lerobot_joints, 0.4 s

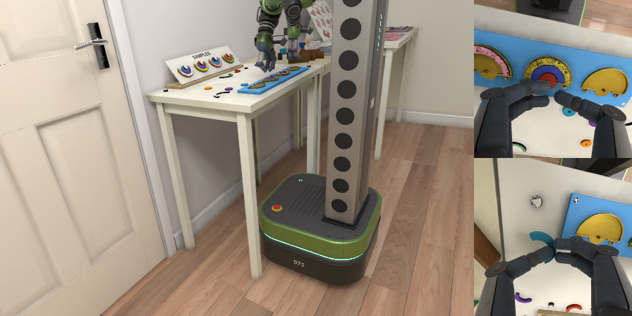R joints -26 -33 103 -40 -81 -68, 223 -229 848, 1 0 -100, -26 97 -1, 1, tips 0 -9 130, 12 9 132, -12 9 132. L joints -59 -16 91 -18 -111 -28, 208 69 841, 1 0 -100, -7 100 0, 5, tips 0 10 125, 12 -12 128, -12 -12 128. Torso joints 817. Base. Camera -400 1168 1087, 53 -73 -44, -83 -55 -9
{"right_j1.pos": -26.4, "right_j2.pos": -32.9, "right_j3.pos": 102.8, "right_j4.pos": -40.1, "right_j5.pos": -81.4, "right_j6.pos": -68.2, "right_grip.pos": 1, "right_thumb_x.pos": 0.0, "right_thumb_y.pos": -9.3, "right_thumb_z.pos": 129.6, "right_index_x.pos": 11.5, "right_index_y.pos": 9.0, "right_index_z.pos": 131.8, "right_middle_x.pos": -11.5, "right_middle_y.pos": 9.2, "right_middle_z.pos": 131.7, "left_j1.pos": -59.4, "left_j2.pos": -15.6, "left_j3.pos": 91.0, "left_j4.pos": -18.3, "left_j5.pos": -110.8, "left_j6.pos": -27.5, "left_grip.pos": 4, "left_thumb_x.pos": 0.0, "left_thumb_y.pos": 10.2, "left_thumb_z.pos": 124.6, "left_index_x.pos": 11.5, "left_index_y.pos": -11.9, "left_index_z.pos": 127.6, "left_middle_x.pos": -11.5, "left_middle_y.pos": -11.7, "left_middle_z.pos": 127.9, "t1.pos": 816.7, "forward.pos": 0.0, "left.pos": 0.0, "turn_left.pos": 0.0}

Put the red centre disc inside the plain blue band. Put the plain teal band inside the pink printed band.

{"right_j1.pos": -63.7, "right_j2.pos": -31.2, "right_j3.pos": 102.5, "right_j4.pos": -39.1, "right_j5.pos": -88.5, "right_j6.pos": -60.4, "right_grip.pos": 0, "right_thumb_x.pos": 0.0, "right_thumb_y.pos": 1.9, "right_thumb_z.pos": 122.4, "right_index_x.pos": 11.5, "right_index_y.pos": -0.7, "right_index_z.pos": 126.5, "right_middle_x.pos": -11.5, "right_middle_y.pos": -0.6, "right_middle_z.pos": 126.4, "left_j1.pos": -27.3, "left_j2.pos": -18.7, "left_j3.pos": 95.7, "left_j4.pos": -11.4, "left_j5.pos": -113.2, "left_j6.pos": -16.7, "left_grip.pos": 10, "left_thumb_x.pos": 0.0, "left_thumb_y.pos": 15.4, "left_thumb_z.pos": 130.1, "left_index_x.pos": 11.5, "left_index_y.pos": -14.1, "left_index_z.pos": 130.8, "left_middle_x.pos": -11.5, "left_middle_y.pos": -13.9, "left_middle_z.pos": 131.1, "t1.pos": 816.7, "forward.pos": -0.1, "left.pos": -0.1, "turn_left.pos": 0.0}
